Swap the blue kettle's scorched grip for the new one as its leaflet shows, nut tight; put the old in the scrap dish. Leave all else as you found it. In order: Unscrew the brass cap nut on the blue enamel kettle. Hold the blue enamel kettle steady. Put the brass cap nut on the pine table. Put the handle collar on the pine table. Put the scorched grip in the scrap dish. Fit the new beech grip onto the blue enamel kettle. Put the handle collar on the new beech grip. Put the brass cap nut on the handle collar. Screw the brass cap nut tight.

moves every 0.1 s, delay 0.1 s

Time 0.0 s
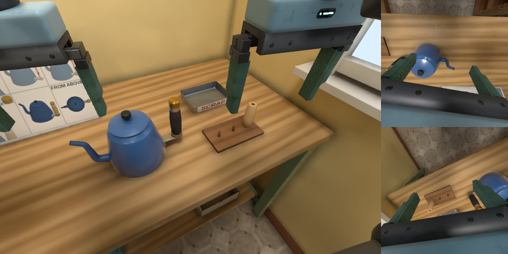C545 R530541305501600500403501477110e603509297 L454545300500600500403500476110e391506257

hold
B501499506
B503497521
B505495539
B507493551
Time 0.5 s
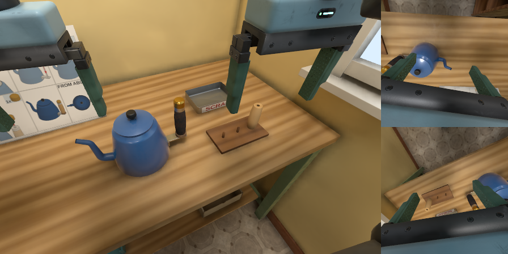C545 R530541305500600501403501477110e604509296 L454545300500600500403500476110e392506259

B508493553
B507494546
B504496531
hold
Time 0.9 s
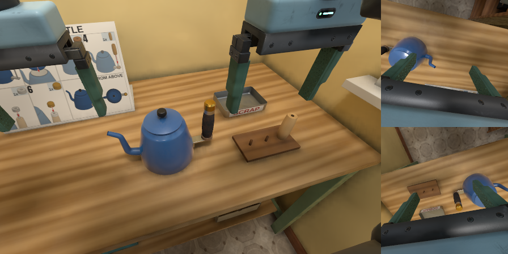C545 R530541305501600500403501477110e604509295 L454545300500600500403500476110e392506258

hold
hold
hold
hold
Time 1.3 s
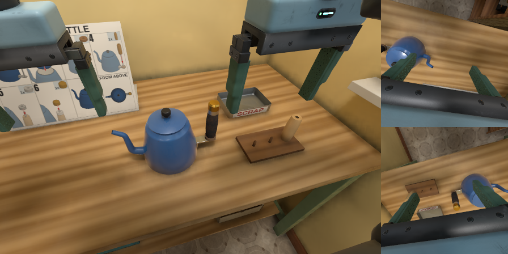C545 R530541305501600500403501477110e603509297 L454545300500600500403500476110e391506257

hold
hold
R499501502500521500460 L500501502500506500460
R498503505500542500460e500493496 L501503504500513500460
R497504508500550500460e499490495 L501505505500516500460
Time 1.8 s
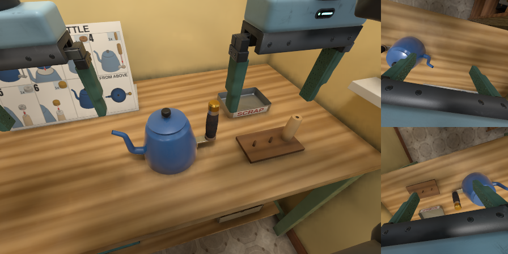C545 R530541305501600500401501489110e603508297 L454545301500600500402500479104e391506257

R497505510500550500500e497499501 L501506505500516500460
R495506511500551500500 L501507507500515500470
R495508513499551500500 L501508509500515500500
R494507515500550500460e494502505 L502508510500515500500
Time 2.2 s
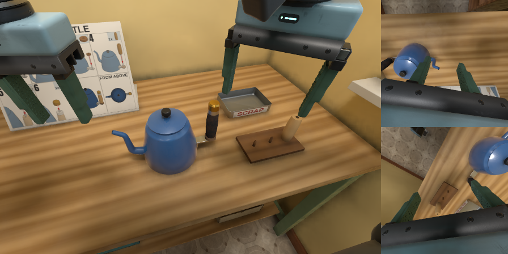C545 R528544309501600500420501560097e601507297 L455547303500600500400500503047e392509260

R493509517500550500469 L502509510500515500500
R493510518500550500500 L503510512500515500500
R493510518500551500500 L502512513500515500500
R493509518501551500500e492503505 L502511513500516500500
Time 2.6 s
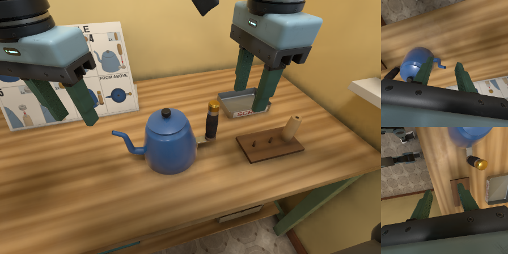C545 R526548316500600499482501598052e599507299 L456552308500600500403500525045e394513263

R493509518501550500500 L503511512500516500500
R493510518500550500500 L503512513500515500500
R493509518500551500500 L503512513501515500500e505505506
R493509518500551500500e490503506 L502512513501515500500
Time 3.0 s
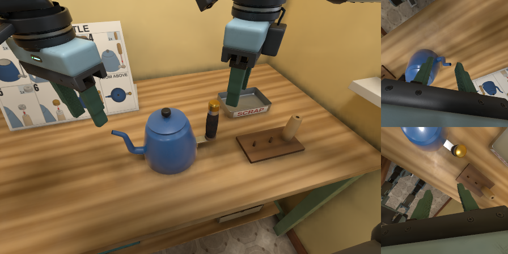C545 R523551324500600499555500584052e595507301 L457556313500600499412500547045e396517267

R492509518501550500500 L502511513500515500500
R493510518500550500500 L502512513500515500500
R493509518500551500500 L503511512500515500500
R493509517500551500500 L502510511500515500500
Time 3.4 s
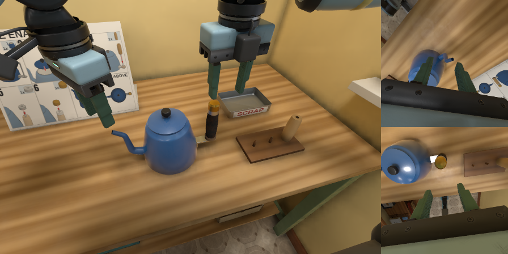C545 R520555332500600500597500523052e590508303 L458561319500600500425500566045e399520270

R494509516500550500500 L502508510500515500500
R494508514500550500500e490502504 L502508509501516500500
R495506512500551500500e491501503 L502507508501516500500
R496505511501551500500 L501506506500515500500
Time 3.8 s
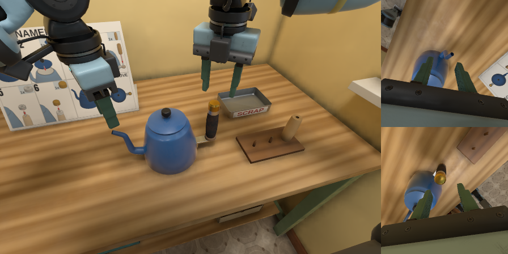C545 R517559339500600499587500450052e585508304 L459565323500600500443500582045e401523273

R497504509501551500500 L501505505500515500500
R497503506500550500500 L501504504500515500500
R498502504499547500500 L501502503500514500500
R499501503500530500500 L500501502500509500500
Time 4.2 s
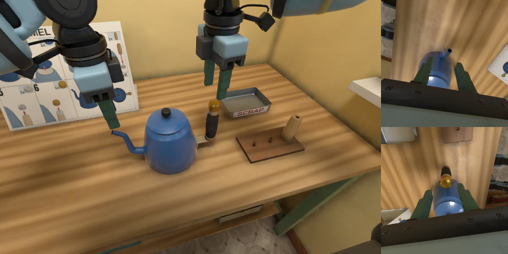C545 R516561342500600500529500404052e582506305 L459568325500600500463500593045e402525274

R500501501500511500500
hold
hold
R501504498500502500500 L502508502e501502501
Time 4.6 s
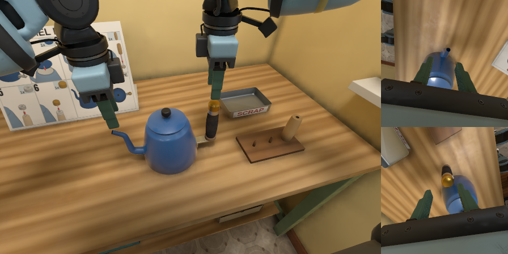C545 R515561343500600500502500400052e581506304 L459568326500600500471500596045e403526274

R503509496500506500500 L504518504e502504502
R504514495500507500500 L506528505
R503517495500507500500 L506533506
R502516497500507500500 L503531504
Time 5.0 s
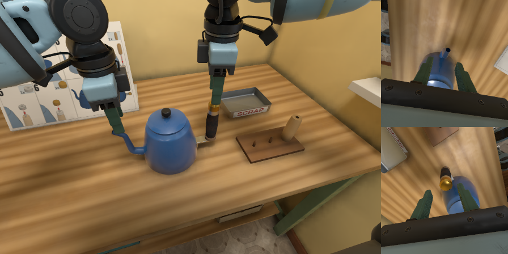C545 R516565342500600500495500400052e583506304 L461575327500600500470500595045e404528275

R501513499500507500500 L501526501
R500510500500507500500 L500519500
R499507499500507500500 L500513500
R500504499 L500507500
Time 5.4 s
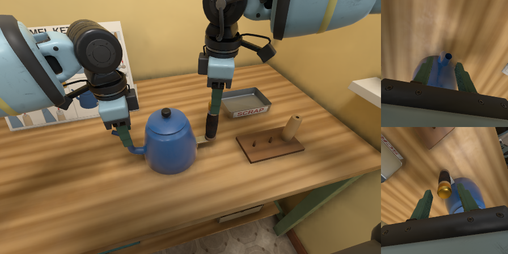C545 R517571341500600500484500401052e584508305 L462586328500600500470500595045e404535277

R500501500
hold
R500500500500500500460 L500500500500500500464
R500500500500500500460
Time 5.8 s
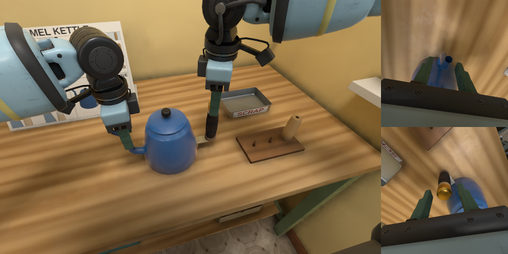C545 R517572341500600500481500402052e584508305 L462588328500600500470500596045e404536277

R500500500500500500460
R500500500500500500471
hold
hold
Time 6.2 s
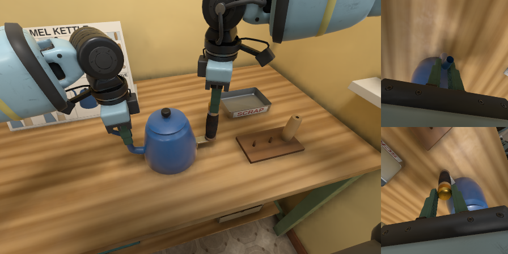C545 R517572341500600500481500402029e584508305 L462588328500600500470500596014e404536277

L500500500500500500495
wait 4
R500500500500477500500
R500500500500454500500e503506502
R500500500500445500500
R499500499500444500500
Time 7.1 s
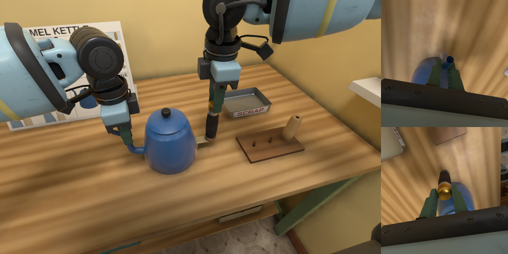C545 R517572341500600500524500403029e584509306 L462588328500600500470500596014e404536277

R499500499500444500500
R500500499500444500500
R500500499500444500500e503507502
R500500499500444500500
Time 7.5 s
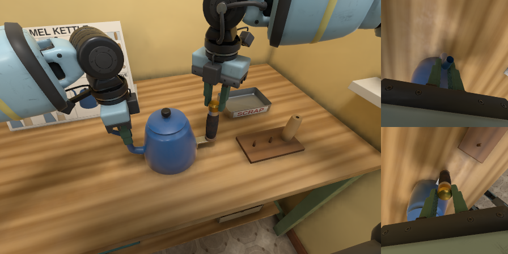C545 R517572341500600500588500452029e585514307 L462588328500600500471500596014e404536277

R500500499500444500500
R500500499500444500500
R500500499501445500500e501506502
R500500499501444500500
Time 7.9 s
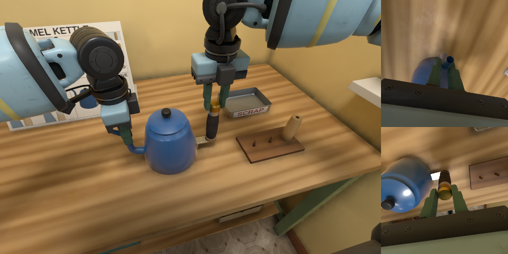C545 R517572341500600500594500533029e586518308 L462588328500600500471500596014e404536277

R501500500500444500500
R501500500500444500500
R501500500500444500500e501504501
R501500500501444500500
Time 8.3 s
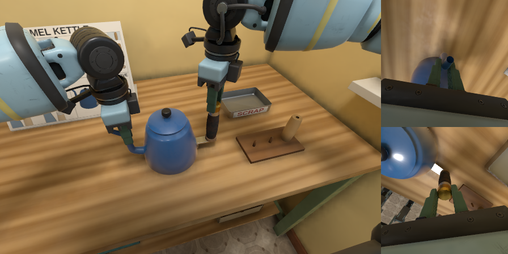C545 R516572341500600500539500592029e586521310 L462588328500600500471500596014e404536277

R501500500501444500500
R501500501501445500500
R501500501501445500500
R501500501501444500500e500504501
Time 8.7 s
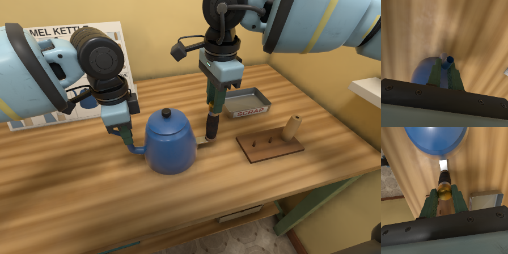C545 R516572341500600499459501591029e586524310 L462588328500600500470500595014e404536277

R501500501501444500500
R501500502501444501500
R500500502501444501500e501505501
R500500502501444501500
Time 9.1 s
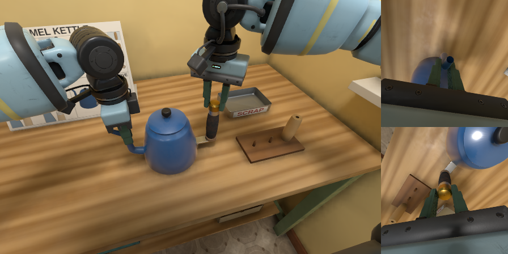C545 R517571341501600499405501530029e586526311 L462588328500600500470500595014e404536277

R500500501501444501500
R500500501501445501500e502503500
R499500501500444501500
R499500500500448501512
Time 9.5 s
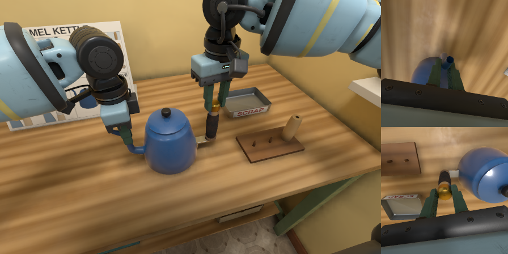C545 R517571341501600500413501450029e586527311 L462588328500600500470500595014e404535277

R499500500500467501500
R499500500500488501500
hold
hold
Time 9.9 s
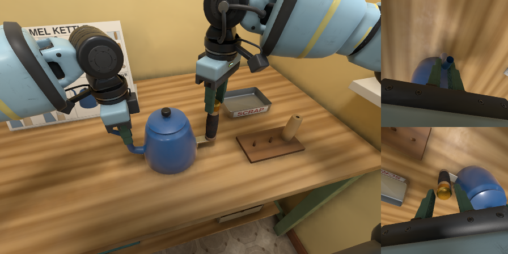C545 R517571341500600500440500420041e586529312 L462588328500600500470500595014e404535277

hold
R500500500500523500500
R500500500499545500500e499493499
R500500500499554500500
R500500500500555500500
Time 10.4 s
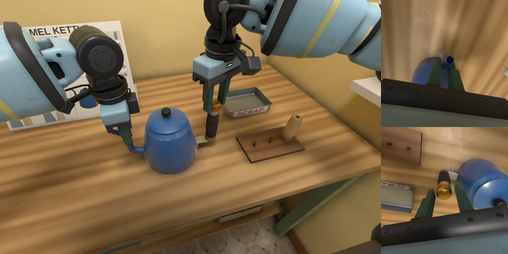C545 R517571341500600500417500444041e586528311 L462588328500600500470500595014e404535277

R500500500500555500500
R500499500500554500500
R500500500499554500500e501493498
R500500500499554500500
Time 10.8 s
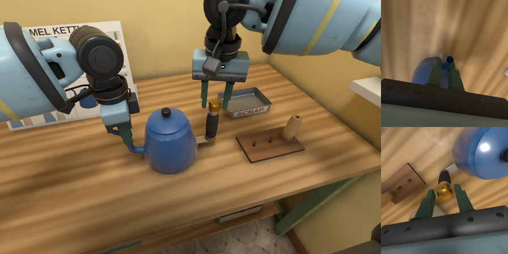C545 R517571341500600500402500522041e586526311 L462588328500600500470500595014e404536277

R500500500500555500500
R500500500500555500500
R500500500500555500500e500493498
R500500500500555500500
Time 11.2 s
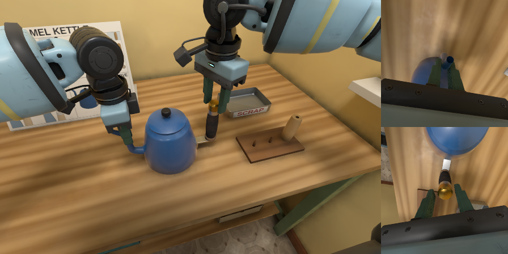C545 R517571341500600500449500586041e586524310 L462588328500600500470500595014e404536277

R500500500500554500500
R500500500500554500500e500493498
R500500500500554500500
R500499500500555500500
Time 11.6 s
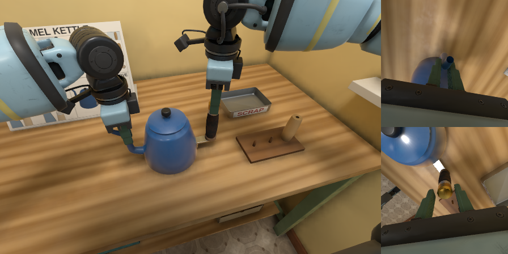C545 R517572341500600500527500596041e586521310 L462588328500600500470500595014e404536277

R500501500499555500500e500492497
R500500501500554501500
R500499500500554500500
R500500500500555500500
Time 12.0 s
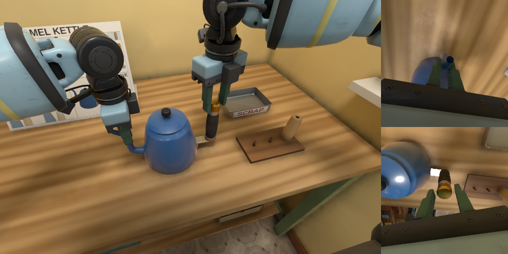C545 R517571341500600500588500547041e586518309 L462588328500600500470500595014e404536277

R500500500500555500500e499491497
R500500500500554500500
R500499500500554500500
R500500500499555500500
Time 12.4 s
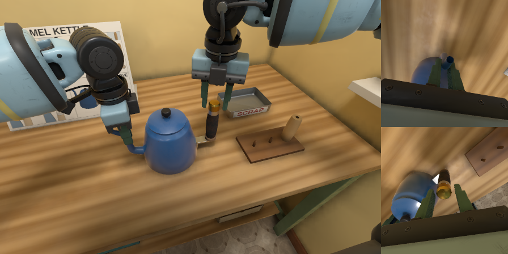C545 R517571341500600500595500468041e586515308 L462588328500600500470500595014e404536277

R500500500499555500500e497489496
R500500500500554500500
R500500500500554500500
R500500500500551500500
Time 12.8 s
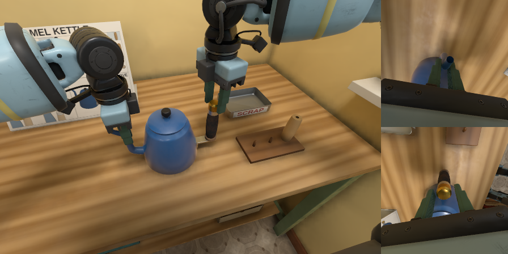C545 R517571341500600500542500409041e584511306 L462588328500600500470500595014e404536277

R500500501500532500500
R500500500500512500500
R500500500500502500500
R500500500500499500460
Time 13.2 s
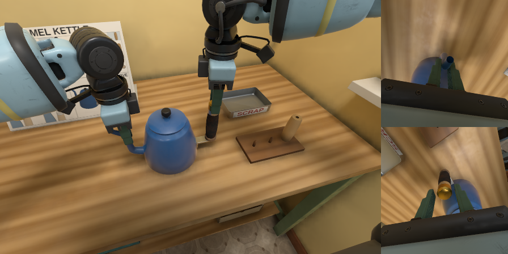C545 R517571341500600500493500400041e584509305 L462588328500600500470500595014e404536277

hold
R500500500500500500500
hold
hold
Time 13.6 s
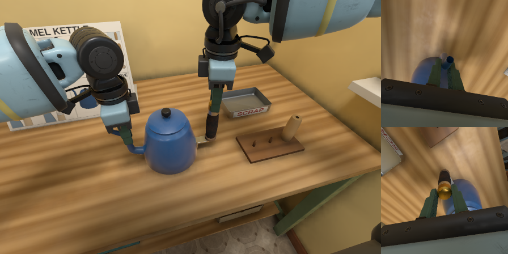C545 R517571341500600500494500400028e584509305 L462588328500600500470500595014e404536277

hold
R500500500500477500500
R500500500500455500500e502506502
R500500500500446500500
R500500499500445500500
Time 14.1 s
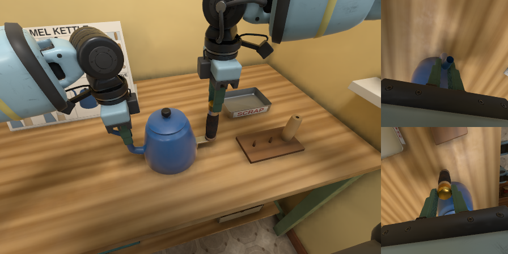C545 R517571341500600500526500403028e584510306 L462588328500600500470500596014e404536277

R500500499500445500500
R500500499500446500500e501507503
R500500499500446500500
R500500499501445500500
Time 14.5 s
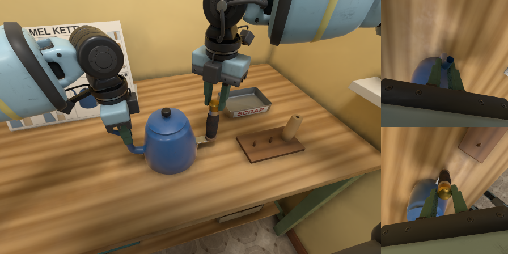C545 R517571341500600500588500453028e585514307 L462588328500600500471500596014e404536277

R500500500501445500500
R500500500500445500500e501506502
R500500500500446500500
R500500500500446500500
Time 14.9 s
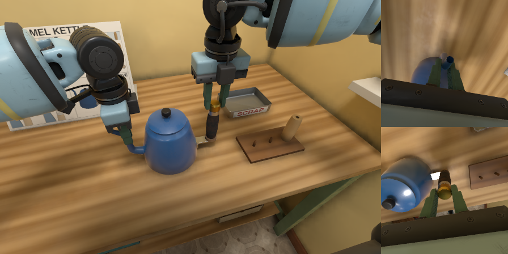C545 R517571341500600500595500532028e586518308 L462588328500600500471500596014e404536277

R500500500500445500500
R501500500500445500500e500506502
R501500500500445500500
R501500500501445500500
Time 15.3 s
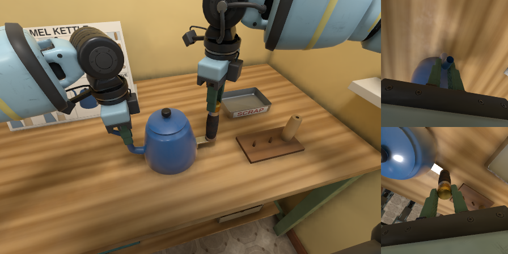C545 R516571341500600500542500591028e586521310 L462588328500600500471500596014e404536277

R501500500501446500500
R501500500501446500500e500503501
R500500500501445500500
R500500501501445500500
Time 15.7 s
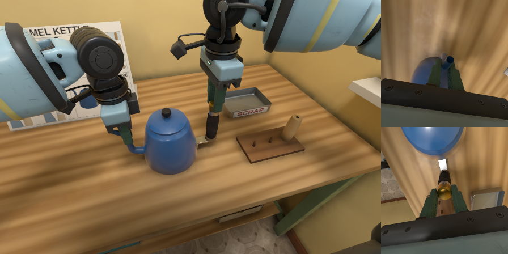C545 R517571341500600500463500593028e586524310 L462588328500600500471500596014e404536277

R500500501501445500500
R500500501501446500500e500504501
R500500501501445501500
R500500501501445501500
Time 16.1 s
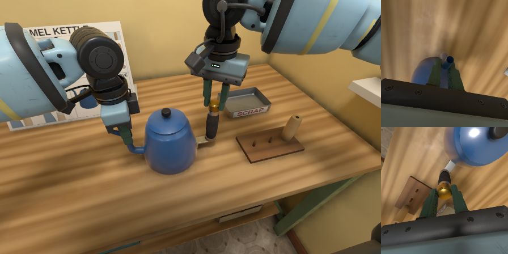C545 R517571341500600499407501537028e586526311 L462588328500600500470500595014e404536277

R500500500501445501500e500504501
R500500500501445501500
R499500500500445501500
R499500500500449500512
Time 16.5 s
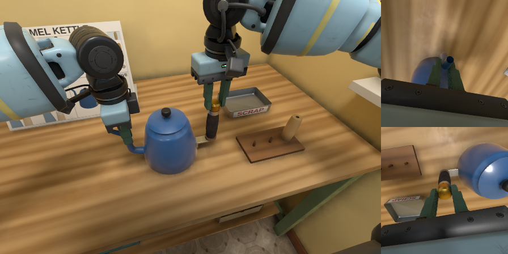C545 R517571341500600500410500457028e586528311 L462588328500600500470500595014e404535277

R499500500500468500500e500500500
hold
hold
hold
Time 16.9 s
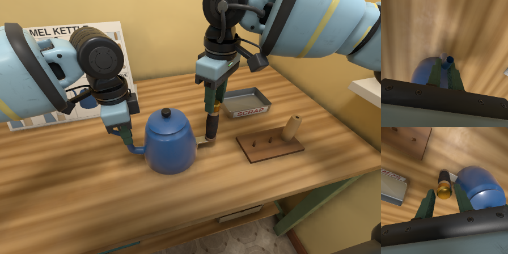C545 R517571341500600500440500420040e586529312 L462588328500600500470500595014e404536277

R500500500500500500500
hold
R500500500
hold
R500500500500504500500
R500500500500523500500
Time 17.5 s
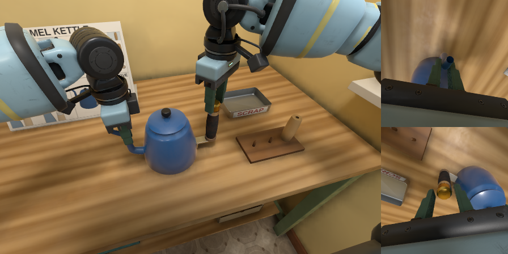C545 R517571341500600500440500420040e586529312 L462588328500600500470500595014e404536277

R500500500500543500500
R500500500500552500500
R500500500499554501500e500494499
R500500500499554501500
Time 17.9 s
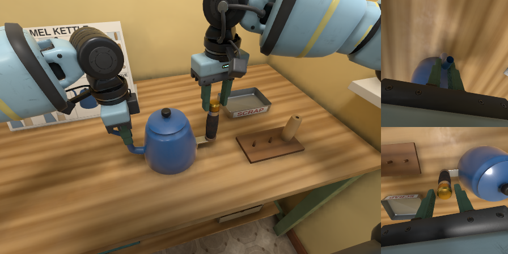C545 R517571341500600500405500470040e586528311 L462588328500600500470500595014e404536277

R500500500500555500500
R499500500500555500500
R499500500500554500500e501494498
R500500500500554500500
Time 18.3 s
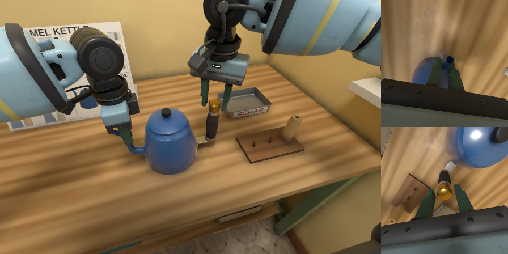C545 R517571341500600500413500549040e586526311 L462588328500600500470500595014e404536277

R500500500500555500500
R500500500499555500500e499491498
R500500500499555500500
R500499500500555500500
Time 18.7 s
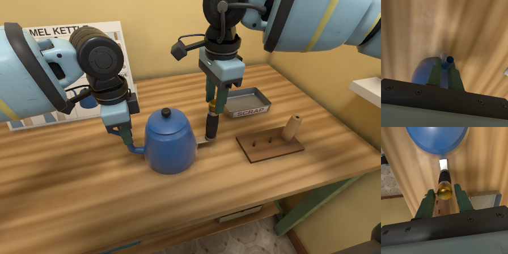C545 R517571341500600500476500597040e586523310 L462588328500600500470500595014e404536277

R500500500500554500500
R501500500500554500500
R501500500500555500500e499492498
R500500500500555500500
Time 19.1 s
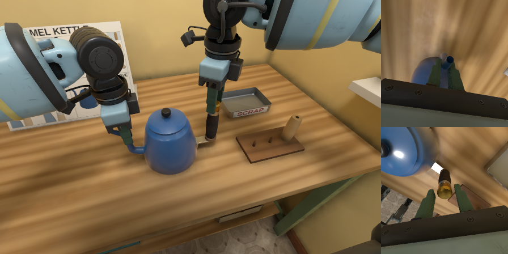C545 R517571341500600500554500584040e586521310 L462588328500600500470500595014e404536277

R499500501500554500500
R500500501500554500500e499491497
R500500500500555500500
R500500500500555500500
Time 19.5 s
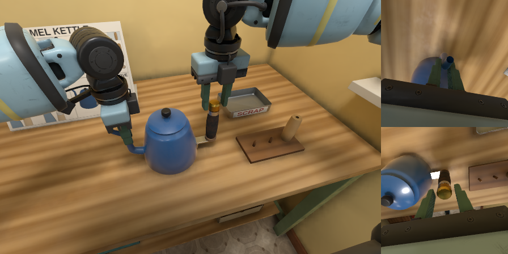C545 R517571341500600500598500519040e586517308 L462588328500600500470500595014e404536277

R500500500500554500500
R500499500500554500500e499490496
R500500500500555500500
R500500500500555500500
